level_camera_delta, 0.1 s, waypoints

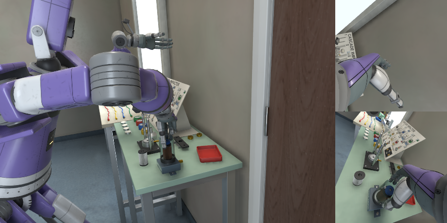R -31 357 812, 1 100 -1, 22 0 98, 61, tips 15 8 125, 24 85 126, 7 85 126, -10 40 66. L -4 -26 1158, 96 -3 -29, -29 -28 -92, 96, tips 15 12 123, 21 -106 124, 4 -106 125, -13 -107 122. Base. Camera 473, -2 28 96, 100 8 0

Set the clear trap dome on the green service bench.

R499501501500548500499t500500500i500501500m500501500r500500500 L499500500500500500500 B500500500
